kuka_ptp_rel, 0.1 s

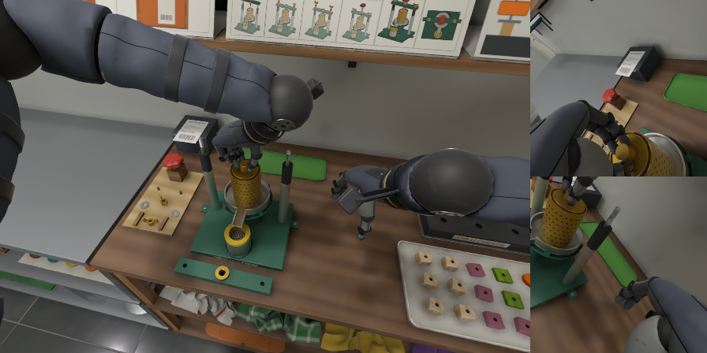R joints 92 53 -90 137 -123 75 -110, 430 -120 172, 0 0 -100, 94 33 0, 80, tips 16 -1 125, 24 94 126, 6 94 125, -10 40 66, -21 39 60. L joints 116 17 -114 106 85 -97 138, 508 96 201, 2 2 -100, -58 -81 -2, 14, tips 16 -32 124, 24 -62 125, 6 -59 125, -10 -43 56, -22 -42 51. Torso joints 641. Base. Camera 130 9 572, 68 8 -73, 11 -99 0

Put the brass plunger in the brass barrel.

L: PTP_REL {A1 -0.22, A2 -0.03, A3 -0.13, A4 0.02, A5 -0.20, A6 0.12, A7 0.14}
L: GRIP(0.0)
L: SET_thumb({thumb_x -1.0, thumb_y 5.1, thumb_z 2.4})
L: SET_index({index_x 0.4, index_y -2.8, index_z 1.6})
L: SET_middle({middle_x 0.2, middle_y -1.5, middle_z 1.0})
